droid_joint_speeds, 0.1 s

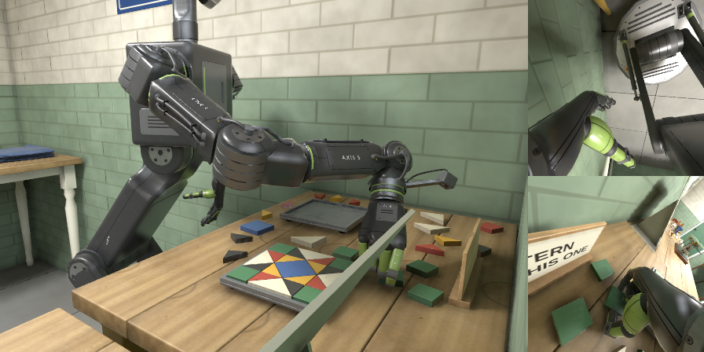R joints 59 29 -68 72 34 -111 128, 538 -295 820, 0 0 -100, -7 -100 0, 24, tips 16 19 106, 17 73 108, 6 43 74, -10 40 66, -22 39 60. L joints -60 3 -2 141 0 -108 26, -62 193 755, -86 -22 -46, -38 -32 87, 96, tips 15 12 123, 21 -106 124, 4 -106 125, -13 -107 122, -28 -104 102. Torso joints 422. Base. Camera 478 -936 1135, -25 95 -21, 97 26 0

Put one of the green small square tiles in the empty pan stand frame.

[0.00, 0.00, 0.00, 0.00, 0.00, 0.00, 0.00, 0.92, 0.000, 0.013, -0.005, 0.000, -0.014, -0.007, 0.000, 0.000, 0.000, 0.000, 0.000, 0.000, 0.000, 0.000, 0.000, 0.00, 0.00, 0.00, 0.00, 0.00, 0.00, 0.00, 0.00, 0.000, 0.000, 0.000, 0.000, 0.000, 0.000, 0.000, 0.000, 0.000, 0.000, 0.000, 0.000, 0.000, 0.000, 0.000, 0.000, 0.000, 0.000, 0.00]
